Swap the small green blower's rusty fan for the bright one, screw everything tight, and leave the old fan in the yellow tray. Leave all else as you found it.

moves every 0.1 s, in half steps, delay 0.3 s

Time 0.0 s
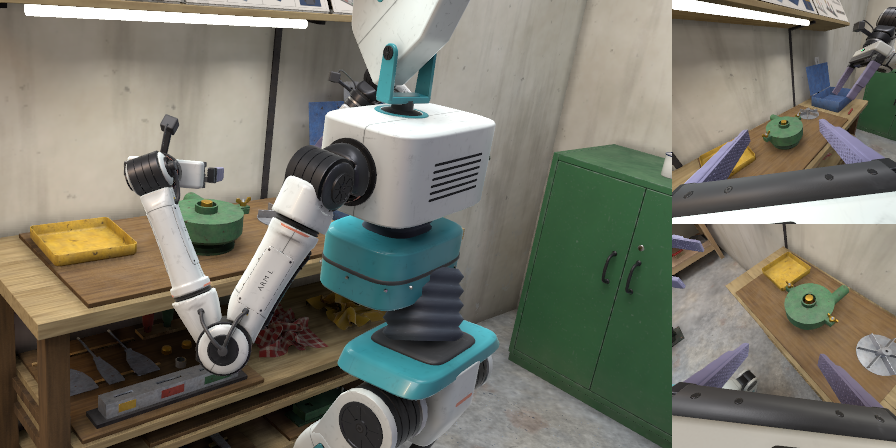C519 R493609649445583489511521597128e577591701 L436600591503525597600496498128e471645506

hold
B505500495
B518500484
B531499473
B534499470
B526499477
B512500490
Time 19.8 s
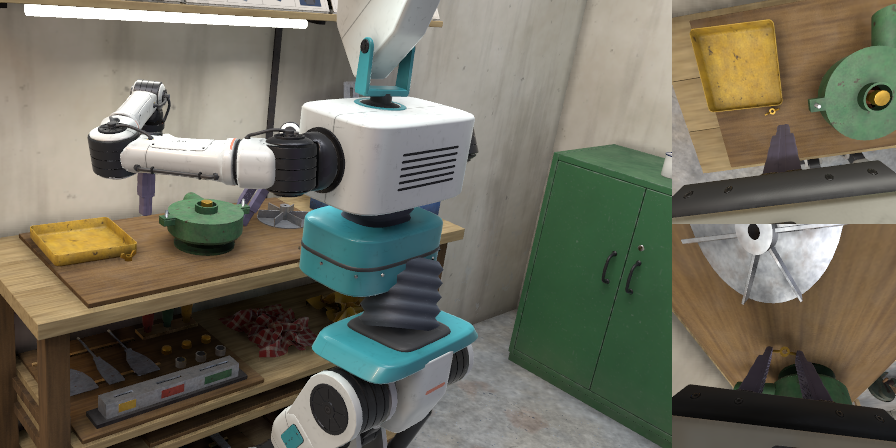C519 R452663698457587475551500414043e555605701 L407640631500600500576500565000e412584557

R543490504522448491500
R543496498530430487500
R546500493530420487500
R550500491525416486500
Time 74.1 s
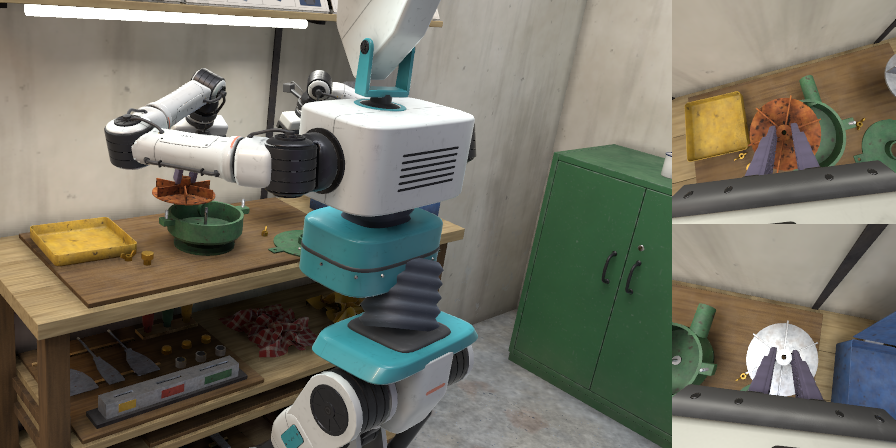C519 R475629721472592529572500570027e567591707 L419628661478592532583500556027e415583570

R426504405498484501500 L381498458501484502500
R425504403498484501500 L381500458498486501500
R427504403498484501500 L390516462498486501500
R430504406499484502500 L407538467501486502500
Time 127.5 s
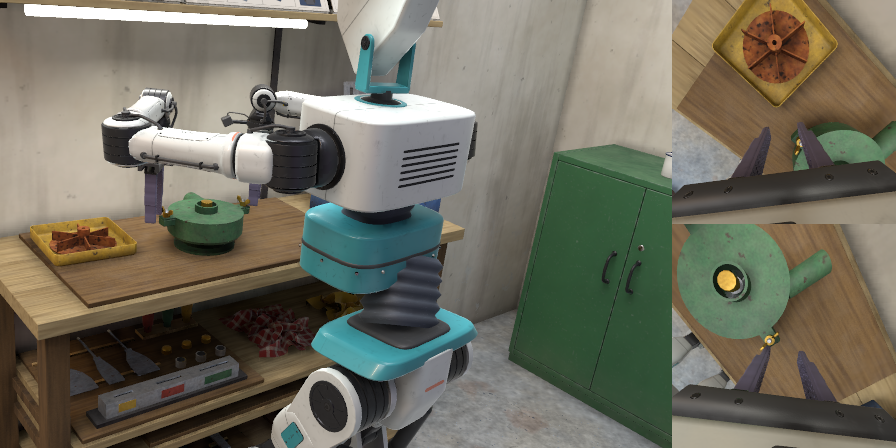C519 R462646690500600500499500600050e536584699 L410646643501600499499501600050e414581568

R500500479 L499500519500500500500
R487500485 L513498515
R474500495500500500460 L526500505500500500460
R479500500500500500460 L521500500500500500460
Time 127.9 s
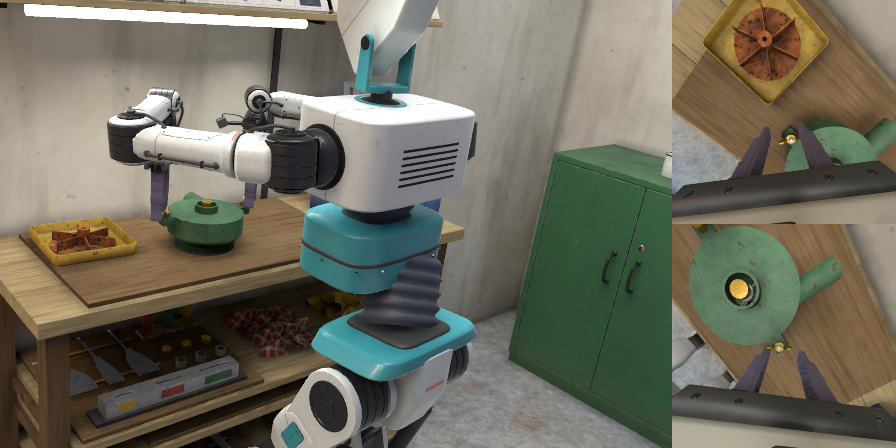C519 R460646686500600500499500600050e534584698 L412646647500600500499500600050e416581572

R494500500500500500460 L506500498500500500460
R498500501501500502460 L500500500500500500460
R498500501501508502490 L502500499500508500490
R498500501500548500490 L502500499500548500490
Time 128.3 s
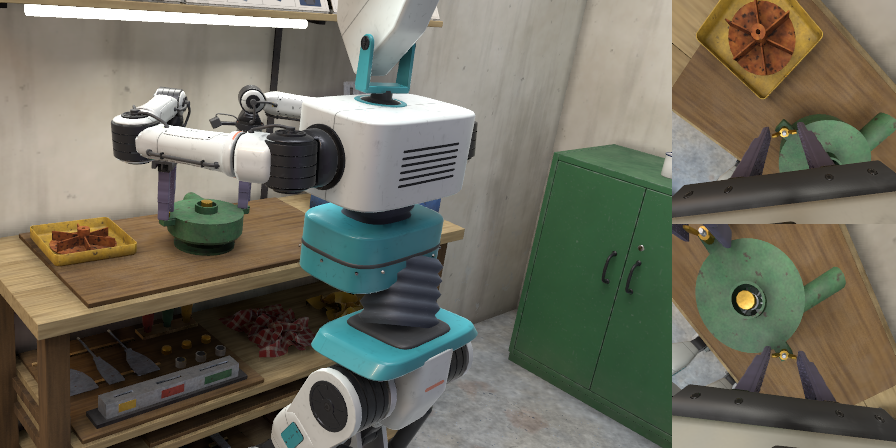C519 R457646684501600500499500600043e530584696 L415646649500600500498500600045e416581574

R498500501500590500490 L502500499500592500490
R498500501501610502500 L500500500500612500500
R499500502502612501500 L500500500500612500500
R499500502502596499500 L499500498500594500500
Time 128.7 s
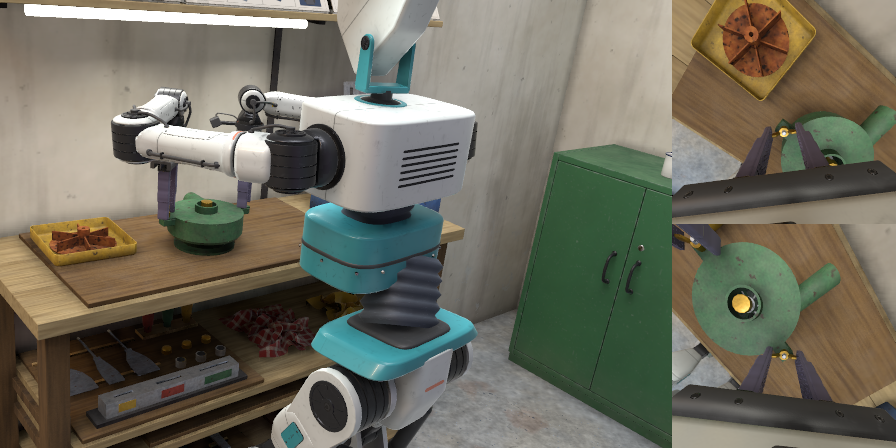C519 R456646684501600500515500599042e530584696 L415646649500600500514500599042e416581574

R499500502500578500500 L499500498498576501500
R501500502500568500500 L499500498498568501500
R501500502502568499500 L499500498500566500500
R501500502502568499500 L499500498500568500500
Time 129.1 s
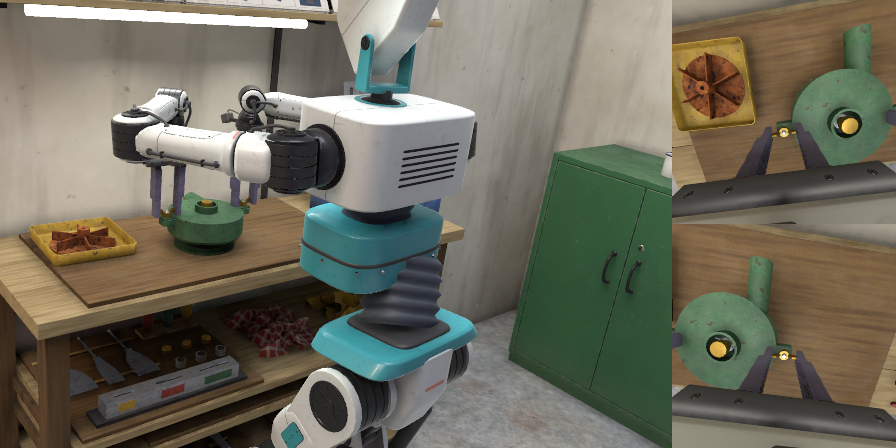C519 R456646684500600500580500559042e530585696 L415646649500600500581500559042e416581573

R501500502500564500500e498512499 L499500498500564500500
R501500502500540500500 L500500500498540501500e501492502
R500500500499514498500 L500500500498514501490
L501500502500502500490
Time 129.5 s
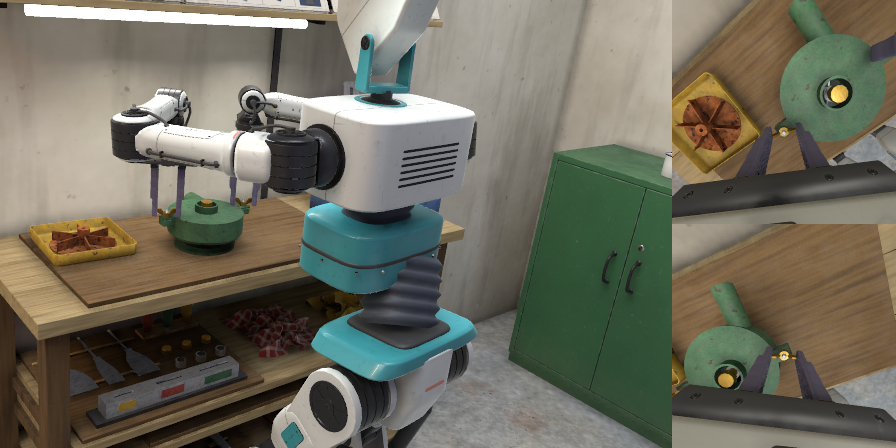C519 R456646684500600500599500512043e530586695 L415646649500600500599500512042e416580573

R502500499500500500500 L501500502502498499490
hold
L500500500500498500500
hold
